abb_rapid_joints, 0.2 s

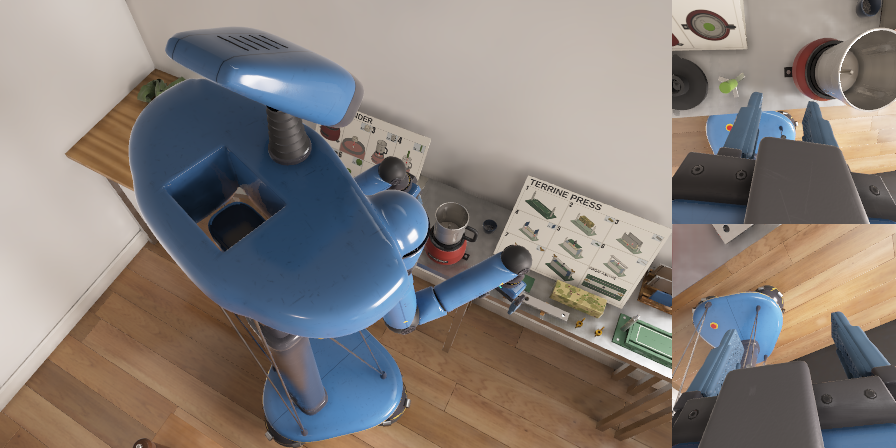R joints 23 1 113 0 -115 -23, 400 -352 173, 0 0 -100, 0 -100 0, 94. L joints -33 1 123 -9 -105 36, 432 23 237, 35 -6 -93, 10 -99 10, 44. Torso joints 800. Base. Camera -289 -542 1549, 32 43 -85, 74 -67 -6
T_ROB_R: MoveAbsJ [23.2,1.1,113.4,0.0,-114.6,-23.2], vmax, fine, tool0;
T_ROB_R: g_MoveTo 94.0;
T_ROB_L: MoveAbsJ [-33.3,1.0,123.2,-8.5,-104.7,36.5], vmax, fine, tool0;
T_ROB_L: g_MoveTo 44.4;
Set_torso [800.2];
Set_base [0.0,0.0,0.0];

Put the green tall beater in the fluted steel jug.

T_ROB_R: MoveAbsJ [23.1,1.1,113.5,0.0,-114.6,-23.2], vmax, fine, tool0;
T_ROB_L: MoveAbsJ [-31.6,-7.8,127.1,-9.8,-98.2,33.8], vmax, fine, tool0;
Set_base [0.0,-0.1,0.0];
